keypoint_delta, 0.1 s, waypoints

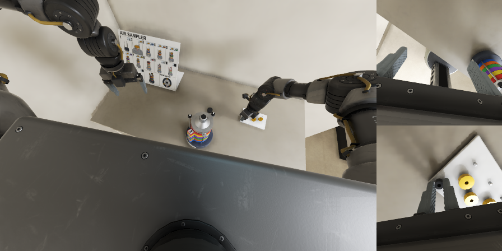R 358 724 363, 0 100 0, 81 0 59, 15. L -245 435 348, 0 100 0, 99 0 10, 110. Base. Camera 752, 0 92 40, 100 0 0

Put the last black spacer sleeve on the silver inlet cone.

R500492500512500509488500492 L500500500500500501500500500 B500500500
